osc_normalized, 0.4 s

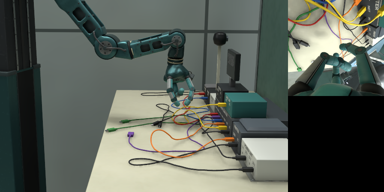R 575 36 104, 30 -45 -84, 47 -70 54, 30, tips 0 30 106, 17 10 152, -17 10 152. Base. Camera 907 -1414 480, -30 92 -23, 95 31 1

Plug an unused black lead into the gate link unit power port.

[-0.222, 0.044, -0.112, 0.059, 0.021, -0.719, 0.60, 0.000, 0.000, 0.000, 0.000, 0.000, 0.000, 0.000, 0.000, 0.000, 0.000, 0.000, 0.000]
